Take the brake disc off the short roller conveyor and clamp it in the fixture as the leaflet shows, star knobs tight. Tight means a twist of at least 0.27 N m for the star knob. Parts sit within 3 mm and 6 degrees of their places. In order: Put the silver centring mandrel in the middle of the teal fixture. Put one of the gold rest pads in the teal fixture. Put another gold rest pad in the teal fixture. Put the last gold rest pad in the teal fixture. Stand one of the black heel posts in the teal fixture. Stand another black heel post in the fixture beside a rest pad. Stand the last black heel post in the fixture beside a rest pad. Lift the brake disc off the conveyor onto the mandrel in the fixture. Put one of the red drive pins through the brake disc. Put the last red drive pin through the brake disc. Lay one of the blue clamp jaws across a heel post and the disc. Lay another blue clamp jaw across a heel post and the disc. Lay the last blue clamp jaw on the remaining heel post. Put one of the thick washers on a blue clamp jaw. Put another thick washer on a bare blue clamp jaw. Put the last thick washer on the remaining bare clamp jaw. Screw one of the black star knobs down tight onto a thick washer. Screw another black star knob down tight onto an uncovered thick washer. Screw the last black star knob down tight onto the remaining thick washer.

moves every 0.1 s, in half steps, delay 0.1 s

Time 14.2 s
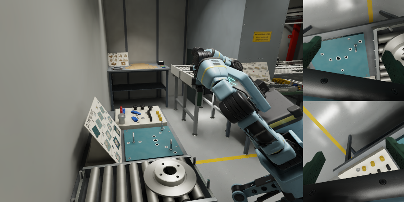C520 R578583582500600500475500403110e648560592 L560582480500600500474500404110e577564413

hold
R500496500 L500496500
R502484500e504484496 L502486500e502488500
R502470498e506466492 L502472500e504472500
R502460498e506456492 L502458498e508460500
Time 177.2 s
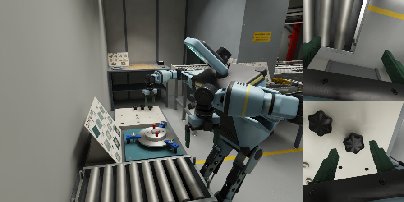C520 R493639621500600500588500547057e562582655 L548606415500600500599500517110e618555382

R502514500
R502530500500498502500
R502532502
R500528502e500508500
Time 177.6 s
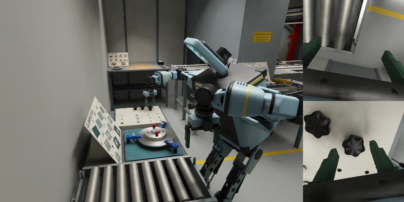C520 R494644621499600500588500548057e563582655 L548606415500600500599500517110e618555382

R500522500
R500514500
R500508500
R500506500500500500468
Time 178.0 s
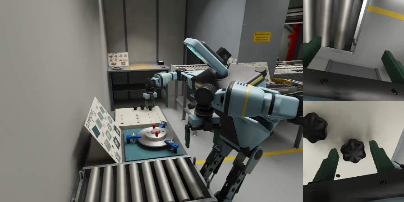C520 R494647621499600500588500548057e563583655 L548606415500600500599500517110e618556382

R500504500
hold
hold
hold
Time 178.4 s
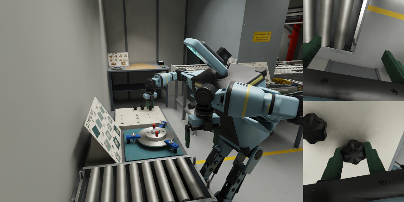C520 R494648621499600500588500548038e562583655 L548606415500600500599500517110e618556382

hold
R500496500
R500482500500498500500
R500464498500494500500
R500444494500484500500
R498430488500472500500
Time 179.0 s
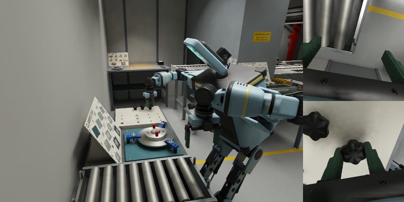C520 R494644621499600500587500550038e563583655 L548606415500600500599500517110e618556382

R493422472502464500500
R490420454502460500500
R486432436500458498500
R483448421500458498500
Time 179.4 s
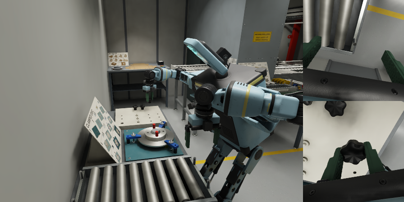C520 R492625613499600501568500573038e555583653 L548606415500600500599500517110e618556382

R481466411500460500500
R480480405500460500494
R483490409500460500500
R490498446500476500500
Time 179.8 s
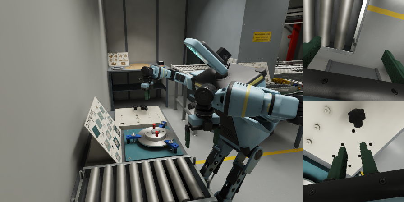C520 R488618596499600501545500589022e542583647 L548606415500600500599500517110e618556382

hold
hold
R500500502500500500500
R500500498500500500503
